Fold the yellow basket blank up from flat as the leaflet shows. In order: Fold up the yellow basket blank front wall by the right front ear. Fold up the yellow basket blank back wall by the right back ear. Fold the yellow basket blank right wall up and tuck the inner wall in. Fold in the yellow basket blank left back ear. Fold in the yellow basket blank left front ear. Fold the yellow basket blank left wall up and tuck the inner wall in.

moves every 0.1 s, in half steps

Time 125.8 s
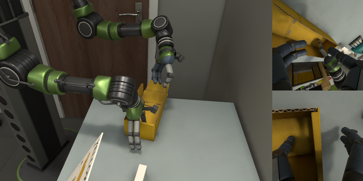C537 R501653389517597483473488404115t500433645i512565647m488566647e403589402 L523625427487589457530462412045t500531631i512468633m488468633e445590499

R499500503 L520498516483508478500t500499499i500501499m500501499
L518498517485508477500t500494496i500506496m500505496
L517500515485506477500t500500499i500501499m500500499
R498498501 L517502515483506478500i500500499m500500499
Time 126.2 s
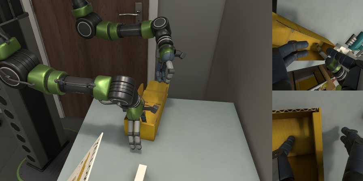C537 R501653389517597483473488404115t500433645i512565647m488566647e403589402 L526625429496586450521452415039t500528629i512472630m488472630e443591501

L517504515483506478500
R497498502 L520504516483508478500
L520506516482508476500
L520508516482508476500
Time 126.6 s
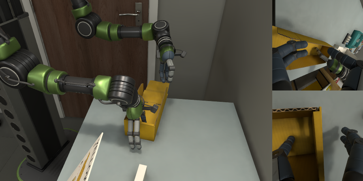C537 R501653390517597483473488404115t500433645i512565647m488566647e403589403 L530626432504581441510441420043t500531629i512470631m488470631e442591503

R499498503 L520510516483506478500
L520510516485506477500
L520510516485506477500
L517510515485508477500
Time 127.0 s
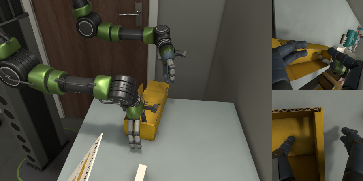C537 R501653390517597483473488404115t500433645i512565647m488566647e403589403 L534628435513572432497432427043t500531629i512470631m488470631e443591504

R498500501 L517510515484508479500
L516510513485506481500
L515508512487504484500
L511506509490504485500
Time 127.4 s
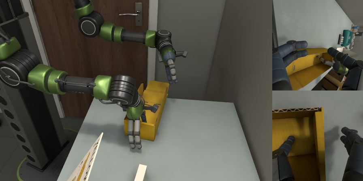C537 R501653390517597483473488404115t500433645i512565647m488566647e403589403 L537629437518565426487427433043t500531629i512470631m488470631e445591505

L507502507492504488500
L505502504494504492500
L502502503497502495500
hold
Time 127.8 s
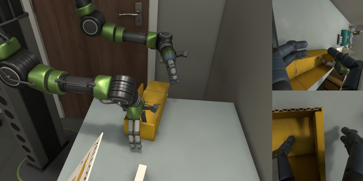C537 R501653390517597483473488404115t500433645i512565647m488566647e403589403 L539630437520561424482426436043t500531629i512470631m488470631e447590505

hold
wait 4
R497496499 L497498499
hold
hold
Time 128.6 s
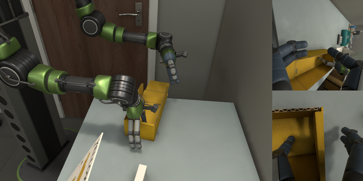C537 R501653390517597483473488404115t500433645i512565647m488566647e403589403 L539630437520561424482426436043t500531629i512470631m488470631e447590505

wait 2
R498504501
R498510501
R500516500 L497498499
R499516498
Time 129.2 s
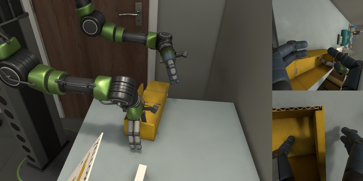C537 R501654390517597483473488404115t500433645i512565647m488566647e403589403 L539630437520561424482426436043t500531629i512470631m488470631e447590505

R497518499
R497522499t500501500
R497524499
R497526499
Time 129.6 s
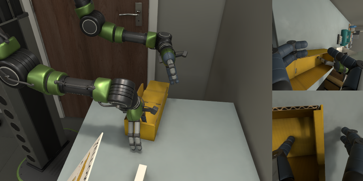C537 R501655390518597486474491404115t500433645i512565647m488566647e404588402 L538630437520561424482426436043t500531629i512470631m488470631e447590505

Rt500501501
hold
hold
Rt500502502 L501520502
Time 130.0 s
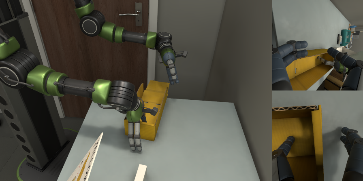C537 R501655390519597488474493404116t500432645i512565647m488566647e404588402 L538630437520561424482426436043t500531629i512470631m488470631e447590505

R496524501 L502542503499502498500
R497528502 L502560506
Rt500503501 L498564508
L481550510500502500500
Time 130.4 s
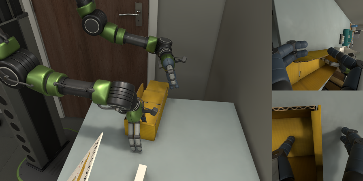C537 R501655390519598489474494404115t500433645i512565647m488566647e404588401 L538638438520561423481425436043t500531629i512470631m488470631e451589505

L457532511
L436512509
L422506501
L419504482
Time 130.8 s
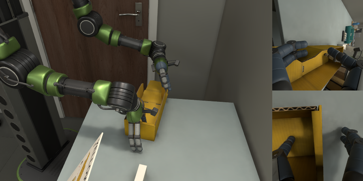C537 R501655390519598489475494403115t500433645i512565647m488566647e404588401 L529642439519561423480425436043t500531629i512470631m488470631e442592506

L422508465
R496528501 L431508450500500500500
L443508442
Rt500502502 L466506438
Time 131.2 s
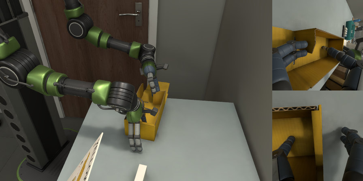C537 R501655390519598489474494404115t500433645i512565647m488566647e404588401 L518643434519561423480426436044t500531629i512470631m488469631e431594507

L489500440
R497530502t500503502 L504488455
L507472474
L499450496
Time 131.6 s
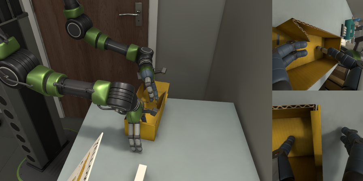C537 R501655390519598489474495403115t500433646i512565647m488566647e404588401 L515642424519561423480426436044t500531629i512469631m488470631e431594505

L490436514
L478442532501504504500i500501500
Rt500504501 L466460546502508506500
L450480566503514512500
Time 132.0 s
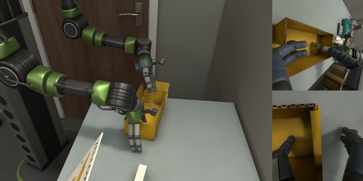C537 R501656390519598490474495403115t500433646i512565647m488566647e404588401 L512632428517562423480426436044t500531629i512470630m488470631e425595508

L437492582504516514500
L427500593505520518500
L427502593505520518500
L439512578505518516500
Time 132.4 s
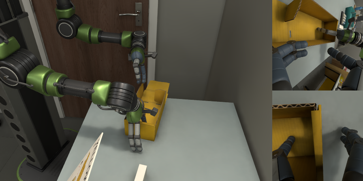C537 R501656390519598489474495403115t500433645i512565647m488566647e404588401 L500631443504564424480426436044t500531629i512470630m488470631e417595510

L454526561503514512500
L474548536
R496530501 L491564515
L512562499501502502500
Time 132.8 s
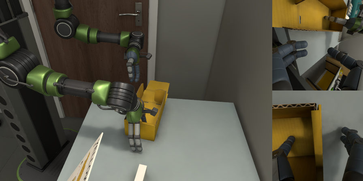C537 R501656390519598489474494404115t500433645i512565647m488566647e404588401 L493637451496565424480425437044t500531629i512470630m488470631e415595510

L530546487
Rt500504502 L552526477
L564512467
L569504452
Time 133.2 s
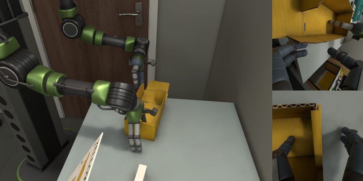C537 R501656390519598489474494404115t500433645i512565647m488566647e404588401 L500643448495566425480425436044t500531629i512470630m488470631e424595509

L562500438
L551496428i500499501
L537496425
L510496431
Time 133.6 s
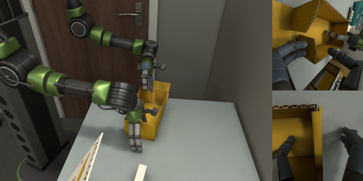C537 R502655390519597489474494404115t500433645i512565647m488566647e404588401 L509643437495566425480426436045t500531629i512470631m488468630e435593507

L484498436
L470492455m500503500
Rt500505502 L472480473
L492460491
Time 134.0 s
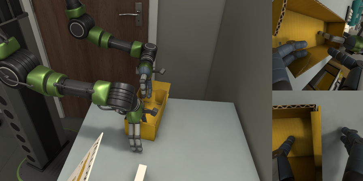C537 R502656390520598489474495404115t500433645i512565647m488566647e404588401 L506641428495566425480426436044t500531629i512469631m488469631e433593505

L509444503m500502500
L523442516503498501500m500502500
L529452529508498502500
L534474552518496502500
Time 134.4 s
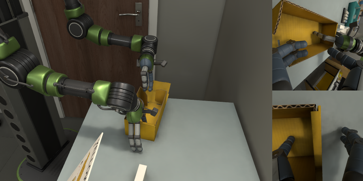C537 R502656390520597489474495404115t500433645i512565647m488566647e404588401 L508632430496567426481427435043t500531629i512469631m488471631e432594506

L541494573526494502500m500499500
Rt500506503 L548508595534492501500
L553516609539490501500
L553522616535492498500
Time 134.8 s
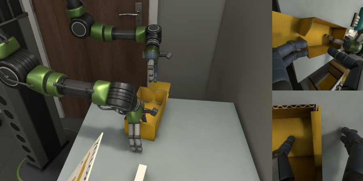C537 R502655390520597489474495404115t500433646i512565647m488566647e404588401 L516632445498579439484439422044t500531629i512469631m488470631e435593507

L549530621527494494500
R494532502t500507502 L541542624514500486500
L536550623505504478500
Rt500507501 L529558610497506478500
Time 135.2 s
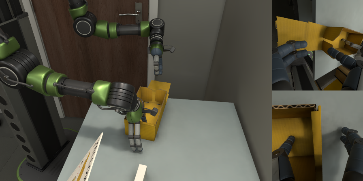C537 R502655390520597490474495404115t500433646i512565647m488566647e404588401 L523639466505585448481449416044t500531629i512469631m488470631e438593510

L525562592493506483500
L516562561493504490500
L510556537494502494500
L505538516
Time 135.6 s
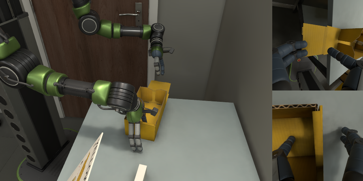C537 R502656390520597489474495404114t500434645i512565647m488566647e404588401 L526648478510582444475448418044t500531629i512469631m488470631e442592513

L502520506498500501500
Rt500505502
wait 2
Rt500506503
hold
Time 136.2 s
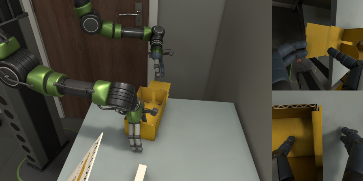C537 R502656390520597489474495404115t500433645i512565647m488566647e404588401 L527651479510582443475447419044t500531629i512469631m488470631e444591514

L503502498
L506504498
hold
hold
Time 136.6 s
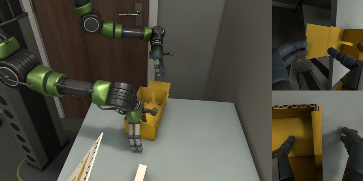C537 R502655390520597490474495404115t500433646i512565647m488566647e404588401 L527651479510582443475447419044t500531629i512469631m488470631e444591514

hold
L503522501498500501500
Rt500506502 L506544501494500502500
L508558497491500504500
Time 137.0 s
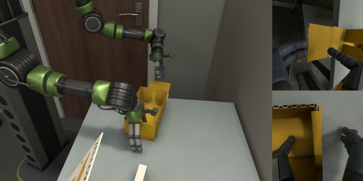C537 R502656390520597489474495404115t500433646i512565647m488566647e404588401 L527656479509580441475445420044t500531629i512469631m488470631e446590514

L506556491491500504500
L500540474
L491522458
L490496459
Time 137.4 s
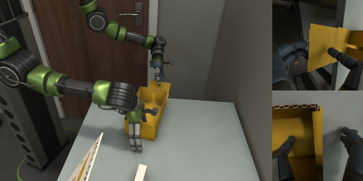C537 R502655390520598490474495404114t500434646i512565647m488566647e404588401 L527662475508579439476442422044t500531629i512469631m488470631e452588514

L491474468502500499500
L493450478
L493434478502498499500
L492428469
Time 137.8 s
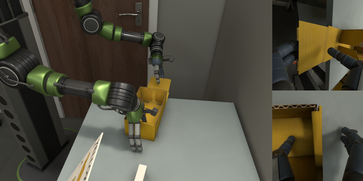C537 R502656390520598490474495404115t500433646i512565647m488566647e404588401 L526655471509579440476443422044t500531629i512469631m488470631e445591512

L491432461i500501499
L487454451
Rt500506501 L485474448
L485478448500502500500
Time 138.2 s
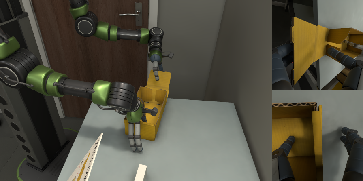C537 R502656390520597489474495404115t500433645i512565647m488566647e404588401 L523646463509579440477443421044t500531629i512469631m488470631e439592510

L486468449i500502500
L485450448502500499500
L484440443504500499500
Rt500505503 L483436437506500498500
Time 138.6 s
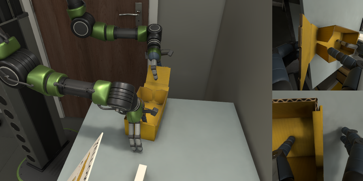C537 R502656390519597489474495404114t500434645i512565647m488566647e404588401 L521638455509580441476444420044t500531629i512470631m488470631e435593509

L482440433506500498500
L479448428506500498500
L478458423506500498500
L478474419508500497500i500499500
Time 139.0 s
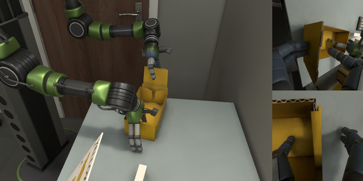C537 R502656390520597489474495404115t500433645i512565647m488566647e404588401 L517628441510583445475449418044t500531629i512471631m488469631e432594507

L475490416509500496500m500502499
L477512417516500495500
L478530423520500494500
Rt500506502 L484542439523500492500
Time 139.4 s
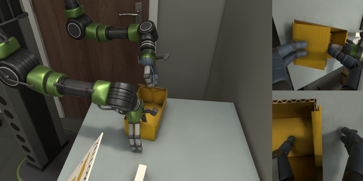C537 R502656390520597489474495404115t500433646i512565647m488566647e404588401 L513630428513588454474458413044t500531629i512470631m488469630e432594504

L490546459523500492500m500503500
L498530487516500495500
L505508511504500499500
L514480539492500503500
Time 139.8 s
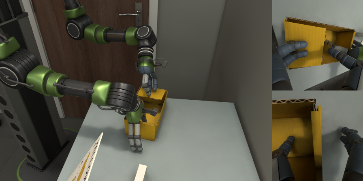C537 R502656390520597490474495404115t500433645i512565647m488566647e404588401 L512634426515591461473466410043t500531629i512470631m488472630e432593503

Rt500507503 L521460565483500507500
L529456591475500509500m500499501
L536462613472500512500m500498501
Rt500507502 L542476628473502510500
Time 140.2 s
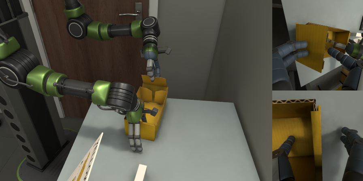C537 R502655390520597490474495404115t500433646i512565647m488566647e404588401 L517627441511585449475452416043t500531629i512470631m488471630e432594506

L545488633478502510500m500498501
Rt500507502 L548500634484502508500
L549510626491502508500
Rt500507502 L544524607497504507500
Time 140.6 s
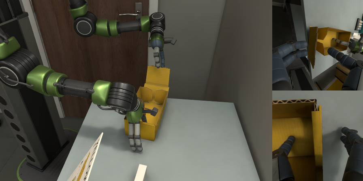C537 R502656390520597490474495404115t500433646i512565647m488566647e404588401 L525627463506580440476443421044t500531629i512470631m488470631e438593510

L538538583
L527562552
L518580527
L510582508501500502500
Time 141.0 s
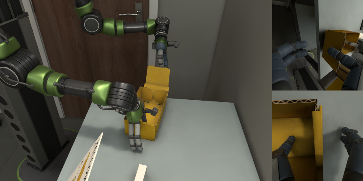C537 R502656390520597490474495404114t500434646i512565647m488566647e404588401 L529635472504580440476443422044t500531629i512470631m488470631e446591512

Rt500506502 L506570501
L504544499
hold
hold
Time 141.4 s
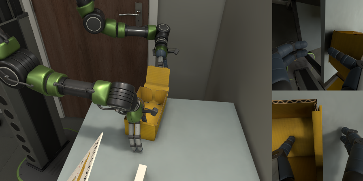C537 R502656390520598490474495404114t500434645i512565647m488566647e404588401 L529645472504580440476443421044t500531629i512470631m488470631e448590513

hold
hold
L498500479494498499500
L494498458488496496500
Rt500506502 L490498430480492494500
